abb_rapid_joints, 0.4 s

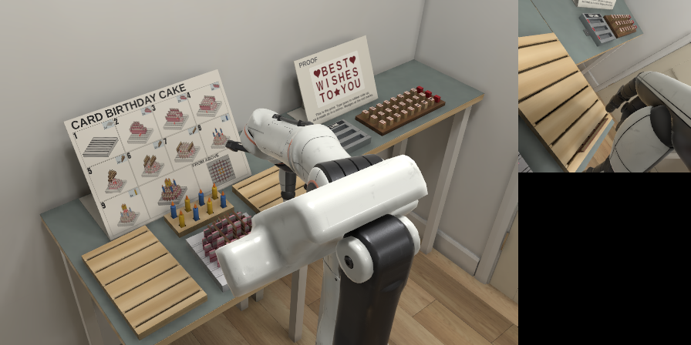R joints 20 6 111 -60 66 53, 493 -288 87, -22 -3 -98, 29 -96 -4, 76, tips 21 0 177, 21 133 178, 9 62 105, -14 57 94, -30 56 85. Torso joints 349. Base. Camera -234 387 973, 63 -46 -62, -59 -81 0
MoveAbsJ [20.3,6.1,111.5,-60.4,66.0,53.0], vmax, fine, tool0;
g_MoveTo 75.9;
Set_thumb [21.1,0.0,176.6];
Set_index [21.4,132.7,177.9];
Set_middle [9.2,61.8,105.4];
Set_ring [-13.8,57.2,93.7];
Set_little [-30.4,55.7,84.5];
Set_torso [349.4];
Set_base [0.0,0.0,0.0];

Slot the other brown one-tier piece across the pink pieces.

MoveAbsJ [20.9,12.8,105.6,-65.7,77.3,59.0], vmax, fine, tool0;
g_MoveTo 75.7;
Set_thumb [21.1,0.1,176.6];
Set_index [21.4,132.9,177.9];
Set_middle [9.2,62.0,105.1];
Set_ring [-13.8,57.5,93.5];
Set_little [-30.1,55.7,84.0];
